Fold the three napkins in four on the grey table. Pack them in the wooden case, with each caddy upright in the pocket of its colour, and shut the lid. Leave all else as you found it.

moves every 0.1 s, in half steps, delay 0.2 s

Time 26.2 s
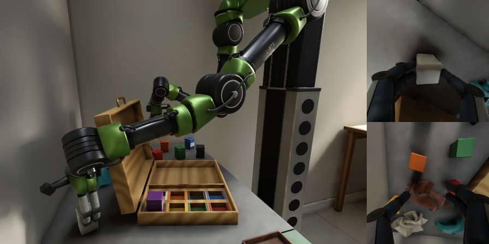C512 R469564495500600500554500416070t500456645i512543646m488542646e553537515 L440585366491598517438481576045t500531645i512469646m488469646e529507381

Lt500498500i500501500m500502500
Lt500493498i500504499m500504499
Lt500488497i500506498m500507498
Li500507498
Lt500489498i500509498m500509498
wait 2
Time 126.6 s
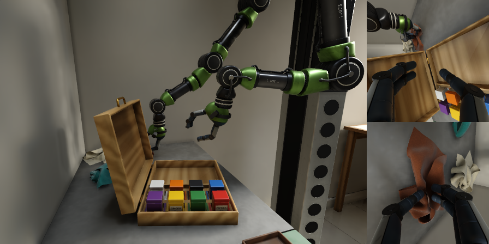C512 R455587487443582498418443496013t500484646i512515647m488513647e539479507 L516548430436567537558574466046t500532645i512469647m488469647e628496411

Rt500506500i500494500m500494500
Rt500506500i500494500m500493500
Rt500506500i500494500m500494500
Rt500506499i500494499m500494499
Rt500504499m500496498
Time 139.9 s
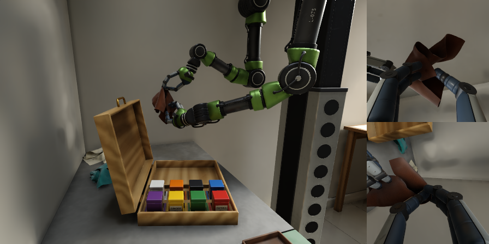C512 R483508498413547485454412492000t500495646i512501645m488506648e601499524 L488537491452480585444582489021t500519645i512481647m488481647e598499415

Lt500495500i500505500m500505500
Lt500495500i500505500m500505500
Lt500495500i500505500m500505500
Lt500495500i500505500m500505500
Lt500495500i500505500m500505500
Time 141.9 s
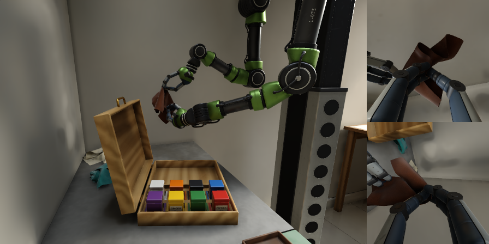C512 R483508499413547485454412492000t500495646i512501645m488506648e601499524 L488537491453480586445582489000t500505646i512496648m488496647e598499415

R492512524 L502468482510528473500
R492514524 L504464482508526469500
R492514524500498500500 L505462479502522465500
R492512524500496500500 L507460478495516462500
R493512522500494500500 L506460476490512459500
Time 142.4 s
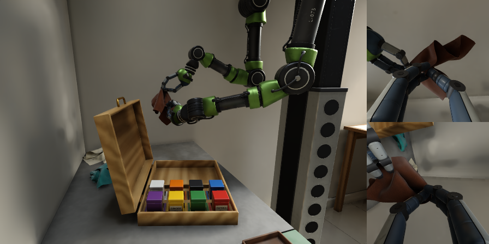C512 R481510502413547485454412492000t500495646i512501645m488506648e601499524 L488532488463480591457590502000t500505646i512496648m488496647e595498415

R493512517 L507460478487506458500
R494514513500496500500 L506462481483498459500
R493516509 L505464483480490462500
R494516506500496500500 L504464486477482466500
R496516506 L504466488476480468500
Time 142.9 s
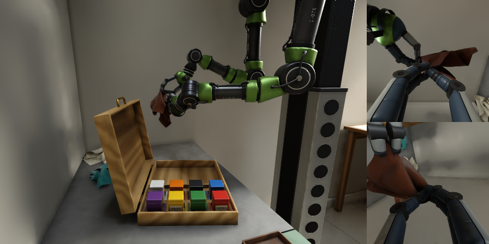C512 R479513506413547482454412491000t500495646i512501645m488506648e601499523 L489525484466495594482598499000t500505646i512496648m488496647e595498414

R498516505 L505466490477476470500
R499514503500498500500 L506470492477474470500
R501512502 L504472492478470474500
R503510501500496500500 L506474492479468478500
R503510501 L506476492481464481500
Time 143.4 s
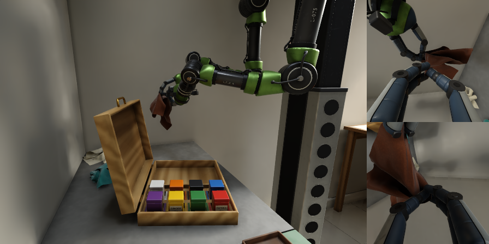C512 R478516507414547481454412490000t500495646i512501645m488505648e600499523 L490519482455518588505598482000t500504646i512496648m488496647e597499414

R503510501500496500500 L506476492481464483500
R502508499 L506478494481462483500
R503506501500496500500 L506480494481462483500
L506484494484468485500
R501502502 L504486494487474488500
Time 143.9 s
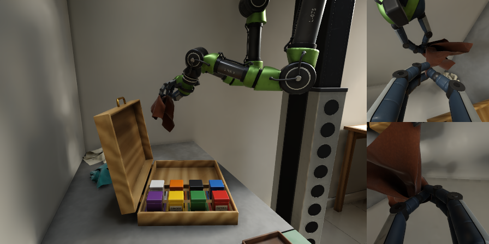C512 R478519507414547479454412489000t500495646i512501645m488505648e601499523 L490515481441537572524593472000t500504646i512496648m488496647e597499415

R501502502 L503490497491484493500
hold
R501500502503500501500 L503496497
hold
hold
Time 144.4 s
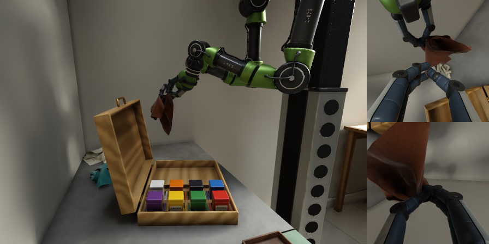C512 R478519507415547477454412489000t500495645i512501645m488505648e601499523 L490513480433547558536588470000t500504646i512496648m488496647e595498417

hold
hold
hold
R502498499500500500500
hold
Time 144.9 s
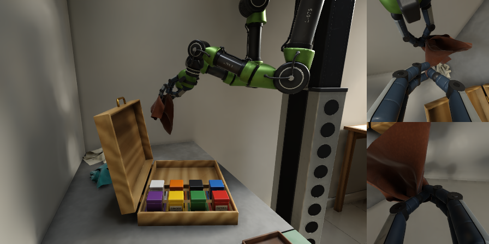C512 R478519507415547477455412488000t500495645i512501645m488505648e601499523 L490513480433547557536588469000t500504646i512496648m488496647e594498417

hold
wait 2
Rt500516491i500491495m500484492
Rt500506495i500500498m500493495
Rt500489499i500515500m500509498
Rt500480501i500518501m500513499
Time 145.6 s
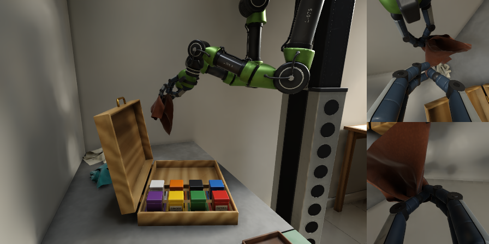C512 R478519507415547477454412489000t500495645i512501645m488505648e601499523 L490513480433547557536588469000t500504646i512496648m488496647e594498417

Rt500478502i500522502m500521500
hold
Rm500509500
Rt500498500
hold
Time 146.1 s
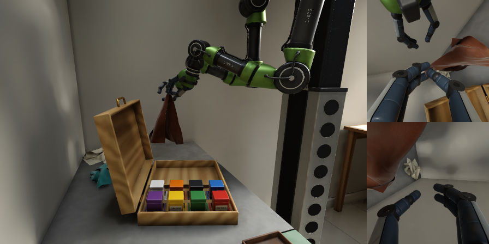C512 R477519507415547477454412488030t500475646i512522647m488523647e601499523 L490513479433547557536588469000t500503646i512496648m488496647e595498417

hold
hold
hold
hold
R503500497
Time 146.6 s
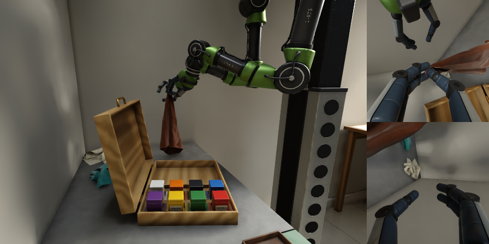C512 R477519507415547477454412488036t500473646i512525647m488525646e601499523 L490513479433547557536588469000t500503646i512496648m488496647e595498417

hold
hold
hold
hold
hold
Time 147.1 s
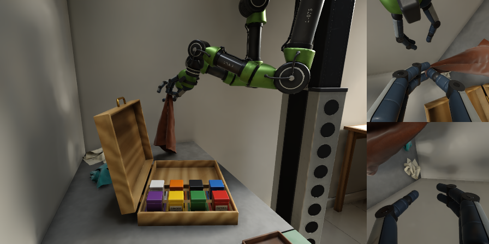C512 R478519507415547477454412488036t500473646i512525647m488525646e601499523 L490513479433547557536588469000t500503646i512496648m488496647e595498417

hold
hold
hold
hold
hold
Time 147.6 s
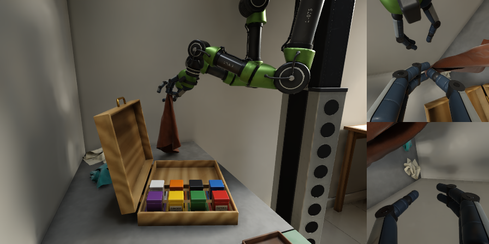C512 R478519507415547477454412488036t500473646i512525647m488525646e601499523 L490513479433547557536588469000t500503646i512496648m488496647e595498417

hold
hold
hold
hold
hold
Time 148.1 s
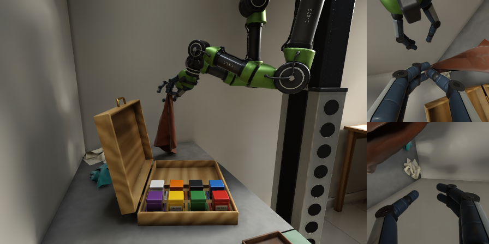C512 R478519507415547477454412488036t500473646i512525647m488525646e601499523 L490513479433547557536588469000t500503646i512496648m488496647e595498417

hold
hold
hold
hold
hold
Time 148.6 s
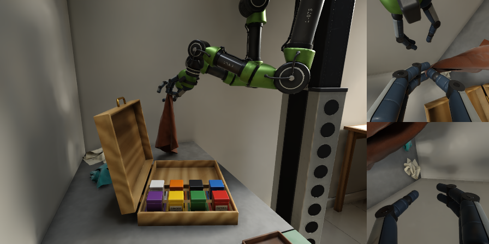C512 R478519507415547477454412488036t500473646i512525647m488525646e601499523 L490513479433547557536588469000t500503646i512496648m488496647e595498417

hold
hold
hold
hold
hold
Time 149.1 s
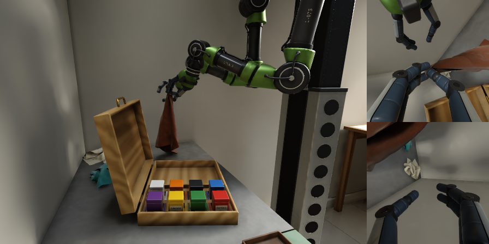C512 R478519507415547477454412488036t500473646i512525647m488525646e601499523 L490513479433547557536588469000t500503646i512496648m488496647e595498417

hold
hold
hold
hold
R508504499493500498500 L501496497
